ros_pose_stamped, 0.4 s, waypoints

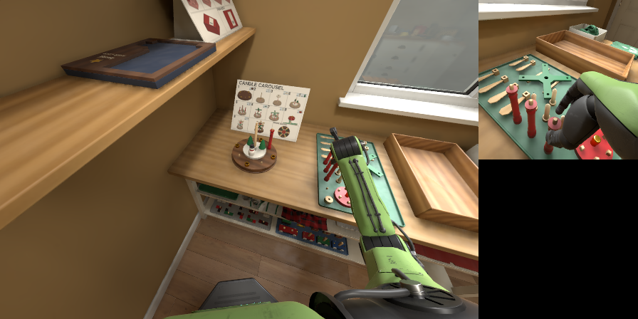R 540 -474 135, 41 -2 -91, -4 -100 0, 18, tips 15 24 124, 15 70 125, 6 43 74, -10 40 66. Base. Camera 129 -8 642, 68 -6 -73, -9 -100 0
pose: {position: {x: 0.5397, y: -0.4738, z: 0.1346}, orientation: {x: 0.978, y: -0.022, z: 0.208, w: 0.005}}
gripper: {position: 0.0179}
thumb: {thumb_x: 0.0152, thumb_y: 0.0236, thumb_z: 0.1243}
index: {index_x: 0.0151, index_y: 0.0700, index_z: 0.1252}
middle: {middle_x: 0.0061, middle_y: 0.0431, middle_z: 0.0741}
ring: {ring_x: -0.0100, ring_y: 0.0402, ring_z: 0.0658}
base: {forward: 0.0000, left: 0.0000, turn_left: 0.000}

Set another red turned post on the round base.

pose: {position: {x: 0.5401, y: -0.4729, z: 0.1037}, orientation: {x: 0.978, y: -0.001, z: 0.207, w: 0.000}}
gripper: {position: 0.0175}
thumb: {thumb_x: 0.0152, thumb_y: 0.0256, thumb_z: 0.1243}
index: {index_x: 0.0150, index_y: 0.0684, index_z: 0.1251}
middle: {middle_x: 0.0057, middle_y: 0.0436, middle_z: 0.0737}
ring: {ring_x: -0.0100, ring_y: 0.0402, ring_z: 0.0659}
